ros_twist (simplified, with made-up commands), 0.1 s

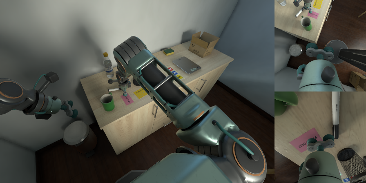R 647 -252 29, 12 -3 -99, 96 -25 12, 40. L 444 45 315, 12 -50 -86, -99 -12 -6, 40. Camera 117 -40 693, 56 -34 -76, -52 -86 0

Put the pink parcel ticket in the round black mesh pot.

right_twist: {linear: {x: -0.012, y: -0.004, z: -0.025}, angular: {x: 0.00, y: 0.00, z: 0.00}}
right_gripper: {position: 0.000}
left_twist: {linear: {x: 0.000, y: 0.000, z: 0.000}, angular: {x: 0.00, y: 0.00, z: 0.00}}
left_gripper: {position: 0.040}
